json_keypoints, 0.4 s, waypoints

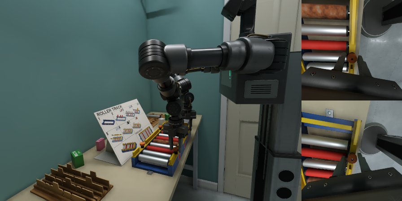R 335 -101 82, 0 0 -100, -98 -20 0, 36. L 385 169 82, 0 0 -100, -93 37 0, 36. Base. Camera 327 861 452, 24 -95 -18, -97 -23 -5
{"right": {"points": [335.0, -101.1, 201.7, 362.5, -95.2, 81.8, 307.6, -106.3, 81.7]}, "left": {"points": [385.0, 169.3, 202.2, 359.5, 179.8, 82.2, 411.3, 159.1, 82.3]}, "base": [0.0, 0.0, 0.000]}

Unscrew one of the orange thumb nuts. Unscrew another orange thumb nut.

{"right": {"points": [335.1, -100.8, 201.9, 353.8, -110.2, 81.9, 316.3, -91.2, 81.9]}, "left": {"points": [384.4, 169.5, 201.9, 374.5, 187.6, 81.9, 395.2, 151.3, 81.9]}, "base": [0.2, 0.0, 0.000]}
